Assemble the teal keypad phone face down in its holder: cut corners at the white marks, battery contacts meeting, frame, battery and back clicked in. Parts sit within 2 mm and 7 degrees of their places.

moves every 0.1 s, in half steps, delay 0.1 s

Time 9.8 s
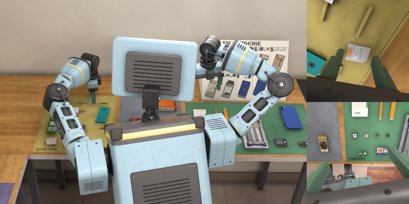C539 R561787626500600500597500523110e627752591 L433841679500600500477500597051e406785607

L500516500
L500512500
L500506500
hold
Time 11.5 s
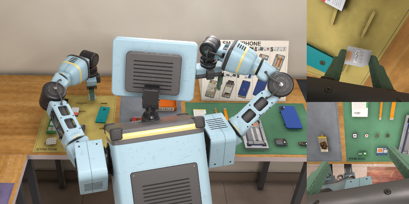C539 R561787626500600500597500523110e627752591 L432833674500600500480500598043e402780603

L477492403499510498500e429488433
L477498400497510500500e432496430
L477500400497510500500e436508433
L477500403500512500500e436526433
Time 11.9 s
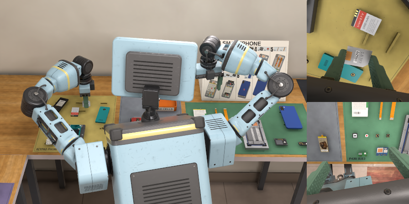C539 R561787626500600500597500523110e627752591 L428831654500600501487499599043e387776589

L476502402500512500500e441526429
L477502403497510500500e450524430
L479502406497508500500e456528433
L483506419497506500500e464528440
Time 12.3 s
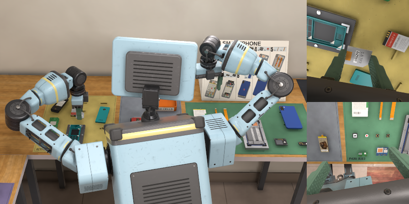C539 R561787626500600500597500523110e627752591 L423831633500600501495499600043e375781573

L484508433497506500500
L489514454
L493518473500502500500
L497512490
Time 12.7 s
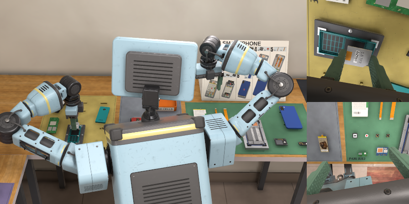C539 R561787626500600500597500522110e627752591 L419832619500600500499500600043e368786562

L499504496
hold
hold
L501508502
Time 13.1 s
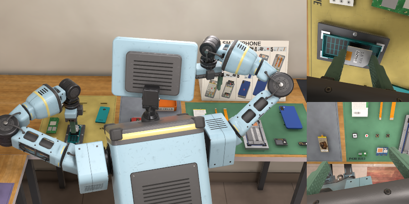C539 R561787626500600500597500522110e627752591 L419834617500600500500500600043e368787560

L501516502
L500520500
L499518498
L500514500
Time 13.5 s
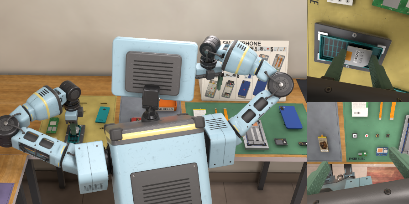C539 R561787626500600500597500523110e627752591 L419837617500600500499500600043e368788561

L500508500500500500505
L500504500
hold
hold
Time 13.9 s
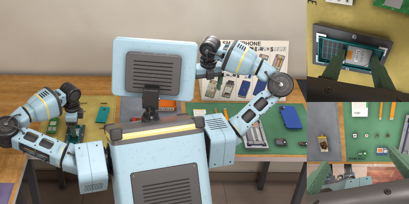C539 R561787626500600500597500522110e627752591 L419839617500600500500500600048e367789561

L501484502
L508468504500502500500
L530464511500506500500
L553472518500510500488
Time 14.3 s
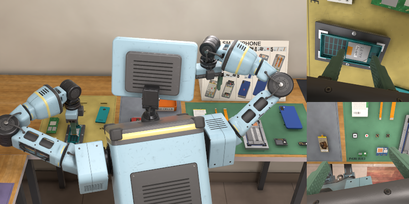C539 R561787626500600500597500523110e627752591 L420835618500600500501500600048e368788561

L572484527500512500500e536466563
L584492531500516500500
L589500532500518500500
L587508528500516500500
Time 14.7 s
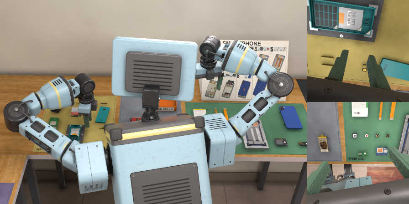C539 R561787626500600500597500522110e627752591 L437831624500600500511500599036e375782574

L572518524500514500500
L553526518502510499500
L530532511502506499500e518506524
L514528505500504500500e509504513
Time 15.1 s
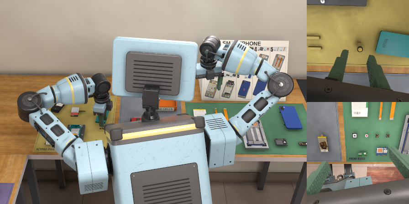C539 R561787626500600500597500523110e627752591 L450835628499600500520500598036e385781588

L504518502
hold
hold
hold
L500508500500500500485
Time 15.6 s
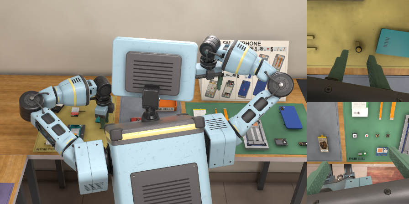C539 R561787626500600500597500523110e627752591 L452839629499600500522500598036e386781590

L500518500
L500522500
L498520501
L498516501
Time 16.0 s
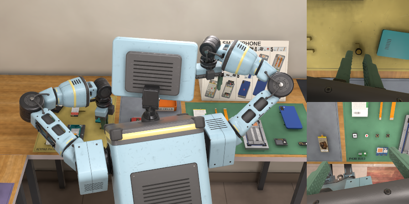C539 R561787626500600500597500522110e627752591 L452842629499600500521500598021e386783590

L500512500
hold
hold
L500502500499500498497
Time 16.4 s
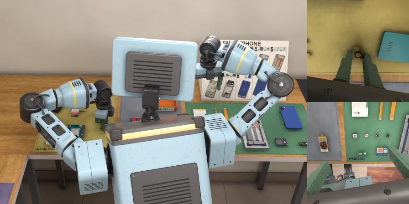C539 R561787626500600500597500523110e627752591 L451844629499600500521500598021e385784591

L500502500499500498496
L499502498500500500497
hold
L500502497500500500497
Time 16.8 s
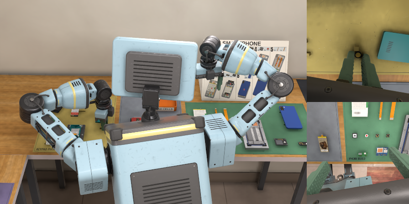C539 R561787626500600500597500522110e627752591 L451844630500600500521500598015e385784590

hold
L500502500500500500497
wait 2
L500502500500500500496
L500502500500500500508
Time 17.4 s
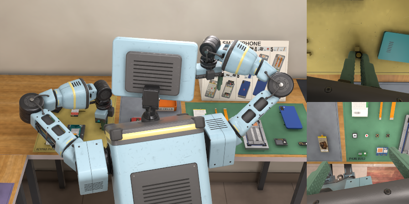C539 R561787626500600500597500522110e627752591 L451844629500600501521499598012e385784590

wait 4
L500490500500502500500
L499474498500508500500
L492458499500522500500
L480450497500538500500
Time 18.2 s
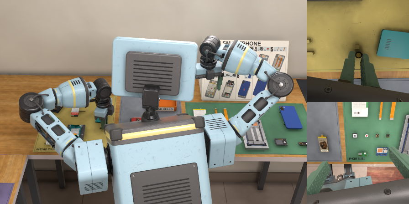C539 R561787626500600500597500523110e627752591 L451841629500600501526499597012e385783590

L464454494499558498500e478492469
L445462493500572500500e468500459
L435476488500578500500e462514454
L429490487500582500500e460524452
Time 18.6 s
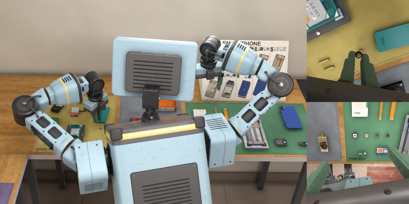C539 R561787626500600500597500523110e627752591 L442831628500600501565499576012e381782584

L427500488500584500500e465522451
L430504489501580502500e469524453
L435506488501568502500e473522456
L443512489498554501500
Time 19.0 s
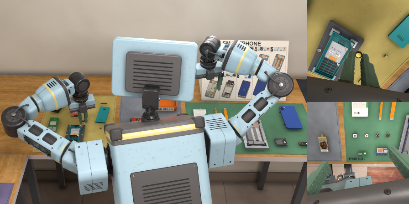C539 R561787626500600500597500522110e627752591 L427831625500600501597499526012e373787573

L458518493498538501500
L478522496500522500500
L492514499501512502500
hold
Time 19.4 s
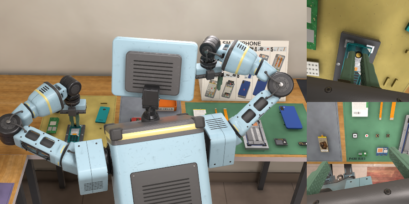C539 R561787626500600500597500522110e627752591 L419835623500600500600500502012e369791566

L501500502500500500500
hold
L500502500
L500508500
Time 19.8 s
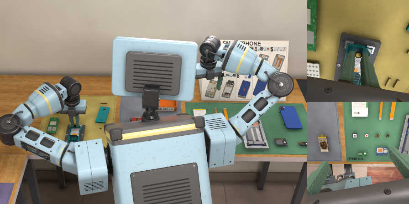C539 R561787626500600500597500522110e627752591 L419835624500600500600500501012e369792566

L501516502
L501518502
L501514502500500500510
L500506500500500500506
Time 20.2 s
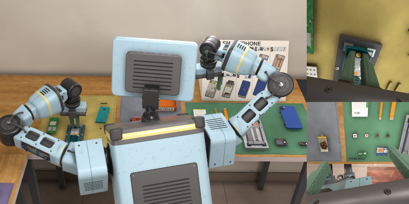C539 R561787626500600500597500522110e627752591 L419838624500600500600500501012e369793567

hold
hold
hold
hold
L498482497
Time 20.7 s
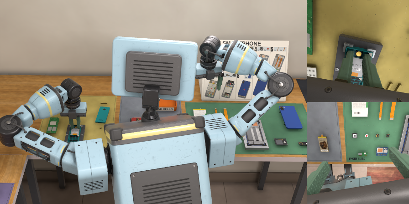C539 R561787626500600500597500522110e627752591 L419839624500600500600500501018e369793567

L490466493
L470464475500496500500
L448472456500494500540
L432484443500492500540
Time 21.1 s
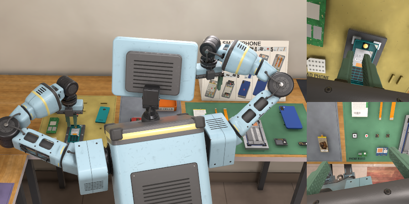C539 R561787626500600500597500522110e627752591 L415833620500600500600500503018e368792563

L423494437500492500540
L428502441500492500536
L439508450500494500500
L460516465
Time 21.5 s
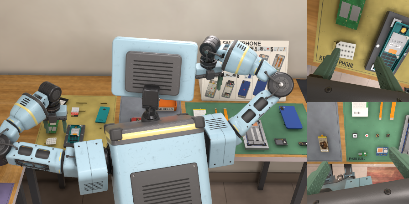C539 R561787626500600500597500523110e627752591 L399832607500600501600500508070e363797544

L476520480498498501500
L490514493
hold
hold
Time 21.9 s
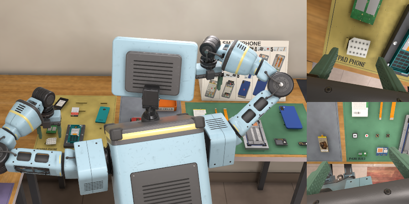C539 R561787626500600500597500522110e627752591 L395835603500600500600500510071e362800536

hold
L500502503500500500480
L498504504
L500512503
L501520502
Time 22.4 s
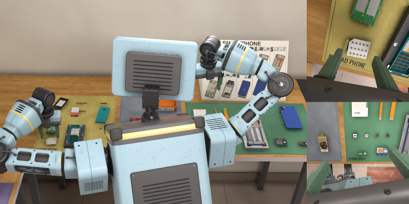C539 R561787626500600500597500523110e627752591 L395835604500600500600500510051e362800537

L500526503
L499528506500498500500
L498524504
L498518501
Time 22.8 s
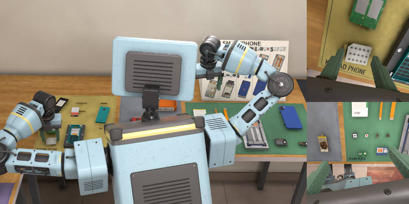C539 R561787626500600500597500523110e627752591 L395841604500600500599500510051e362801537

L500508500
hold
hold
L500500500500500500490
hold
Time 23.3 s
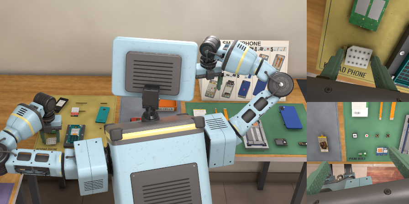C539 R561787626500600500597500523110e627752591 L394843605500600500599500510051e362802536

hold
hold
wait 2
L500486500499506498500
L503472500499516498500
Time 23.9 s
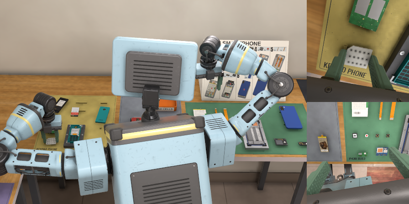C539 R561787626500600500597500523110e627752591 L394842605500600500599500510042e362802536

L508462501498534501500
L517458500498554501500e504480519
L530462501497572500500e504476526
L541472502496584498500
